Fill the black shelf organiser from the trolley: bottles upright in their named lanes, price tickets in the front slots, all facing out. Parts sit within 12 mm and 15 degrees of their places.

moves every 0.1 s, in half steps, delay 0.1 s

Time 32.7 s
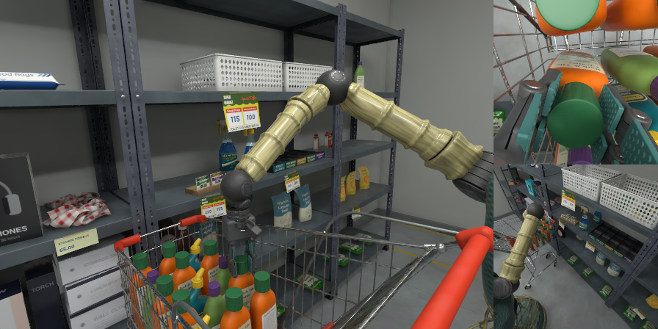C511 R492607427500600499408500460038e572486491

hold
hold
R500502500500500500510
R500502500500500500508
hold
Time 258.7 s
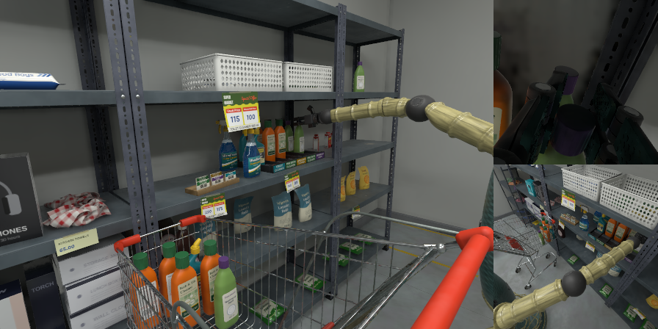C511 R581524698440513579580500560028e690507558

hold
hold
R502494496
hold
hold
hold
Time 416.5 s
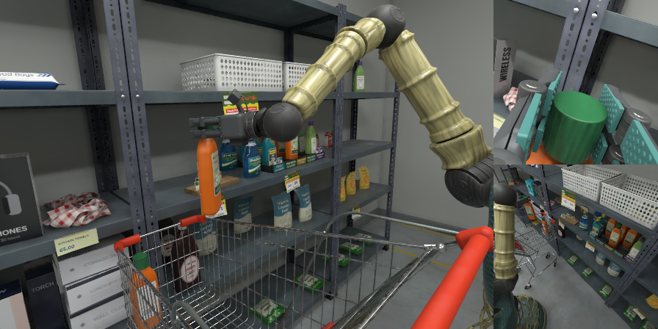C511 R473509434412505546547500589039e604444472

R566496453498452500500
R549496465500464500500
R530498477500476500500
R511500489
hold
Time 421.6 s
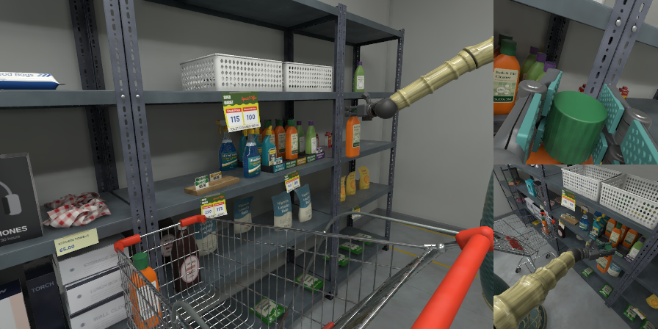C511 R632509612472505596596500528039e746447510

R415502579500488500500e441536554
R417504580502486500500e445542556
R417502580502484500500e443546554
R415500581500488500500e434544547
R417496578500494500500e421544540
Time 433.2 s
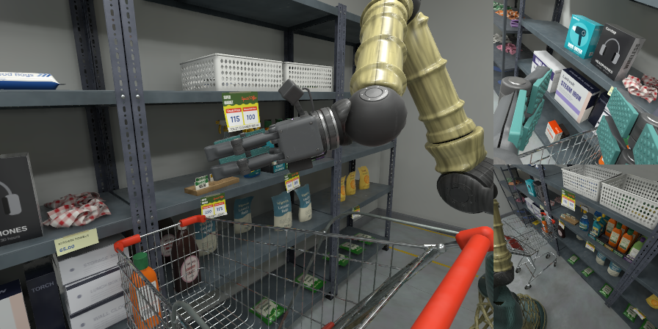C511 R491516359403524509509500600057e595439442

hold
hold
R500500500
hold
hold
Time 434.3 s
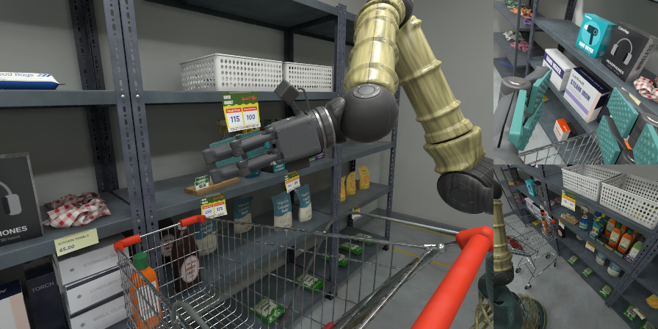C511 R489518359404528499499500600057e594440448

R458526546504448478500
R458526548506448477500
R464522540506454479500
R473518531506462483500
R477516528507466485500
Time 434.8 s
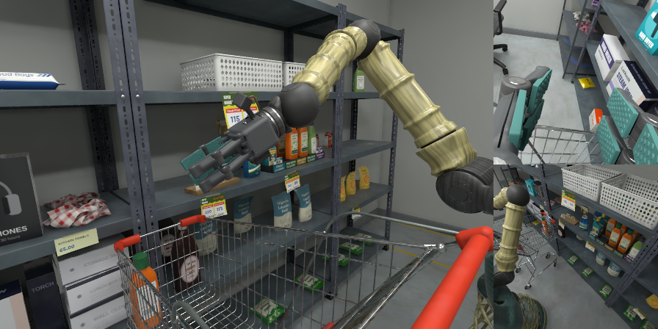C511 R478524370421547462456500590057e590451480

R482510524505472489500e531470467
R487502515503482494500e513488485
R487504513504488496500e482520526
R487506511504488496500e457554571
R489512511506486495500e446578590
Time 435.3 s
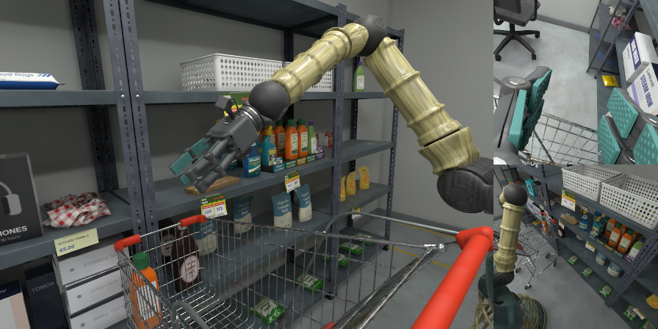C511 R474527376434555449439500579057e594449480

R489510513506486495500
R491506509504486496500
R491506511504486496500
R486510517507480493500
R478514524509472491500
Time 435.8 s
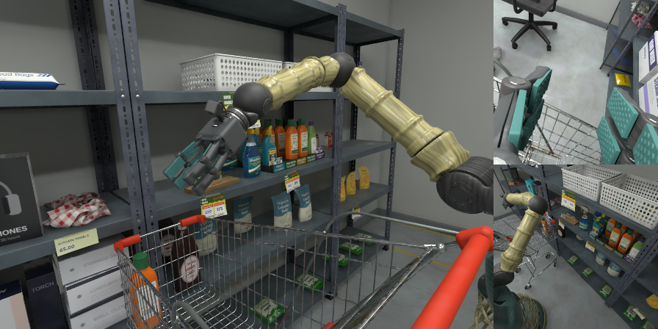C511 R470529379444560443429499570057e580470501

R473518531509468491500
R469520535513462491497
R466522541519454490497
R462524546521448490500
R458526548521446492500
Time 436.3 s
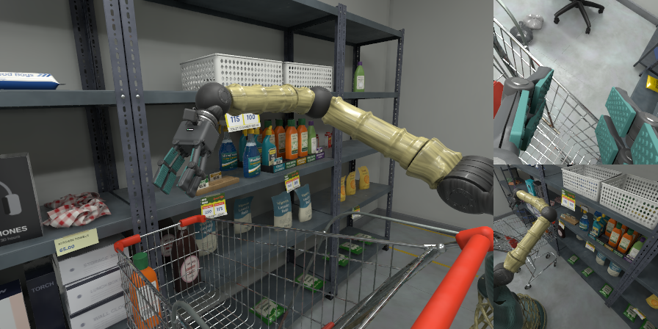C511 R462534390473573437408500540054e565496510

R457526550524446494500
R458526548526446497500
R460524546526446501500
R458524548526448503500
R457524550525448506500
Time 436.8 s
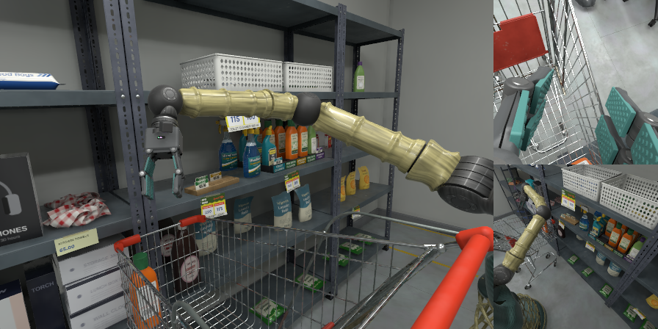C511 R450541405506586450401500488054e551502496

R455526551525448508500e456510424
R455526551525448512500e459510428
R454526549525446514500e467508431
R455524551526446516500e472508436
R455524551524448518500
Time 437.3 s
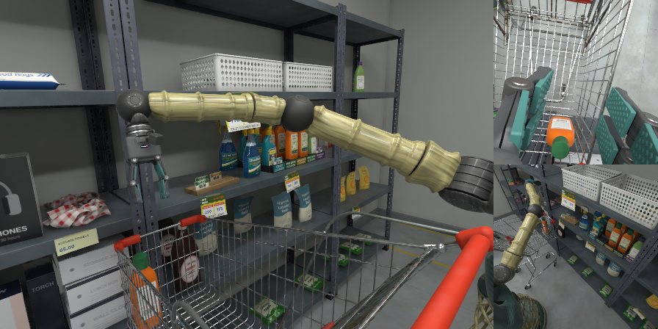C511 R437549419517595475419500441054e540505477

R453528551520448520500
R451536555518446522500
R449554555516450523500
R449578553512458521500
R454598549510468517500
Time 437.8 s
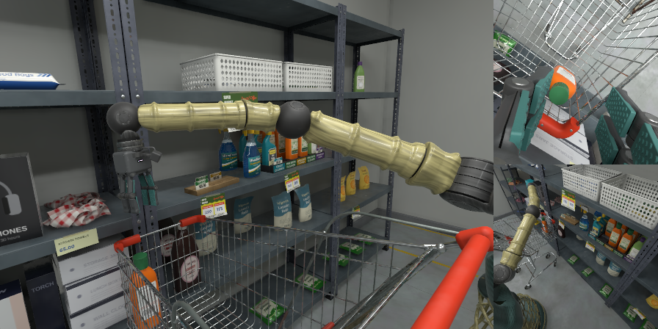C511 R425559433508600495453499412054e536509469

R463606538507480511500e487548515
R474590525e491548511
R485560513503498506500e493528507
R492530505
R500508500
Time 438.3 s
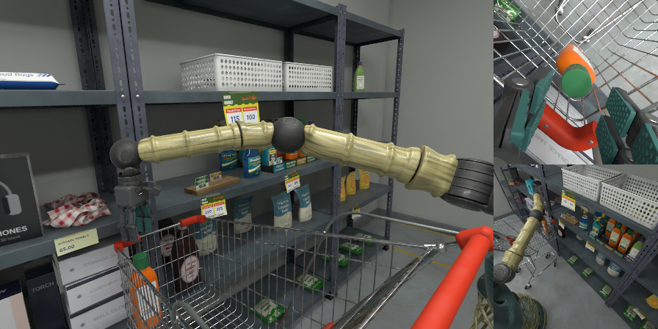C511 R416584442501600500468500405054e533521472

hold
hold
R500498500500500500500
hold
hold
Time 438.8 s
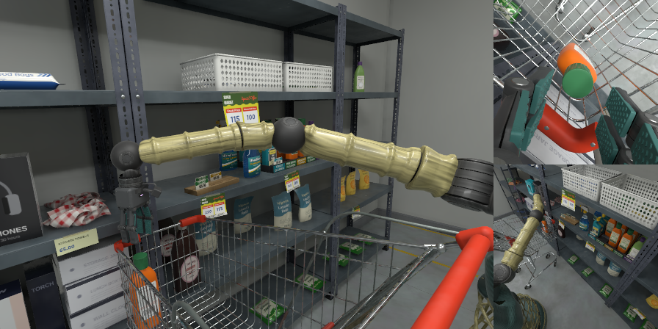C511 R416585443500600500468500405054e533521472

hold
R502498498
R502496496
hold
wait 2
R510514495
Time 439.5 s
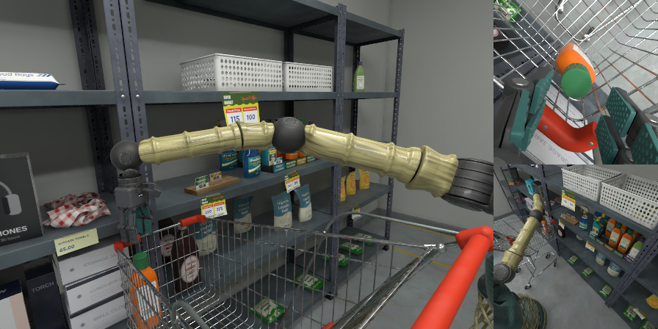C511 R416585442500600500468500405054e533521472

R517532492
R516542494
R510546497
R506548497
R502546498
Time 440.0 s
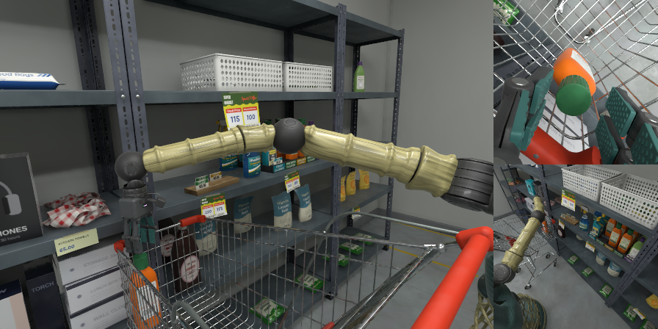C511 R418592441500600500468500405054e533522475

R502544500
R502542500
R502538500
R502532498
R502518498
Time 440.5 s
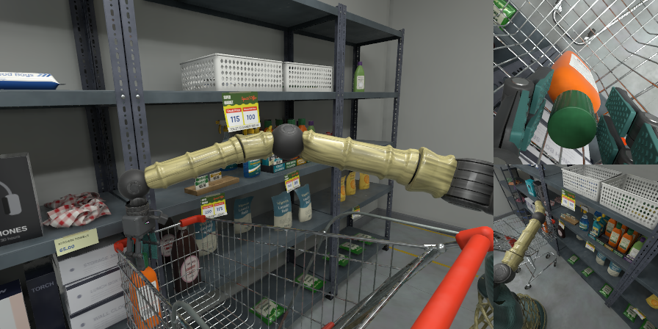C511 R419606441500600500468500405054e532527475

hold
hold
R500496498500500500460
R500498500500500500460
R502500500500500500460
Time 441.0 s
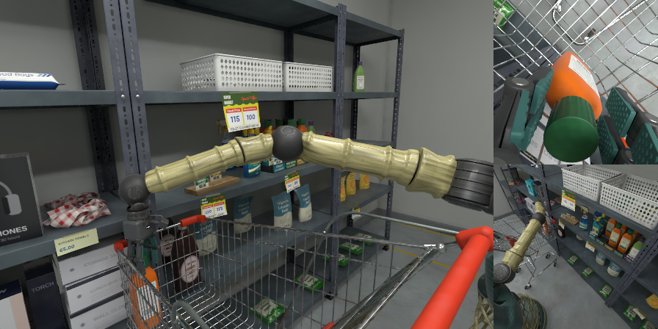C511 R419609441500600500468500405054e532528475

R502498500500500500490
R502500500500500500490
R502500498500500500490
Re500506504
hold
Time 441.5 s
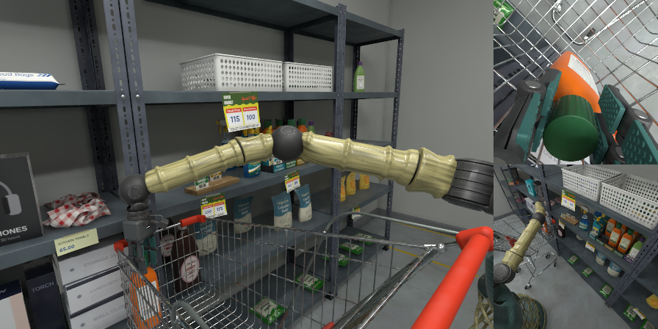C511 R419609441500600500468500405040e532528475

hold
hold
hold
R516494496500502500500
R533486493500506500500
R555476489500512500500
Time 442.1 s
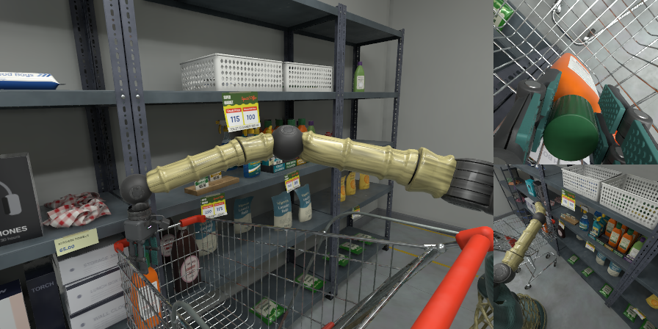C511 R420609441500600500468500405040e533528477

R565466484500518500500
R553466483500534500500
R535476485500552498500e514480517
R521488484500572498500e507488505
R515494489500586500500e504486500
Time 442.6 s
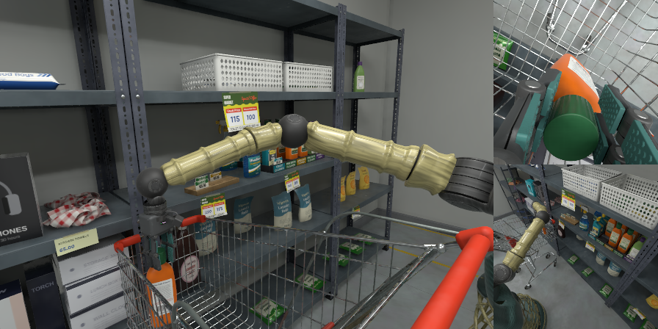C511 R434604437500600500437500422040e539519488

R507492491502592502500e503482492
R501492494502592502500
R496494496500592502500
R492492497500594502500
R492492501502594500500e494488478
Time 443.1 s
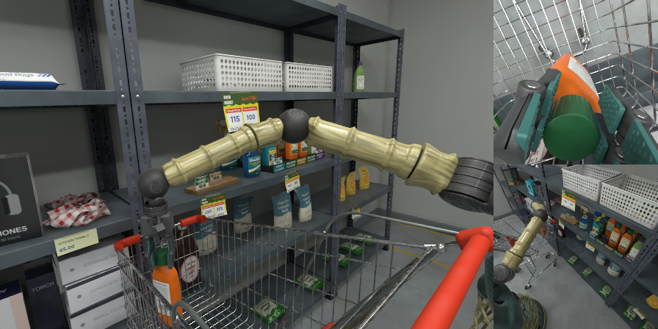C511 R434604435500600500400500490040e540515485

R492494501502594500500
R492494503502592502500
R494492505502592502500
R497492506500592500500e498488484
R497492506500594500500e499490486
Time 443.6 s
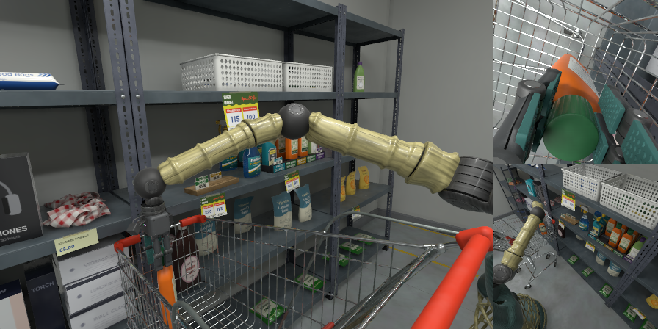C511 R432604436500600500431500572040e539511479

R499494508502592500500
R501494508502588500500
R501498506500574500500
R502506504500560500500
R502516504502544500500e497504494
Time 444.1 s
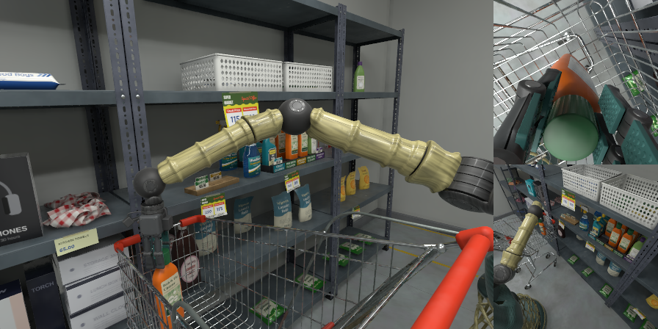C511 R431604439500600500512500599040e539507475

R502522504502530500500e496510498
R502514502500516500500e498506500
Re500500500
hold
R502498498500500500510
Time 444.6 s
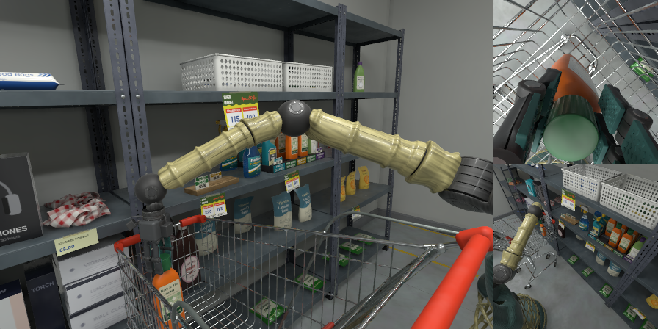C511 R431609440500600500532500595040e538508474

R502498498500500500503
R502500500500500500515
hold
hold
hold
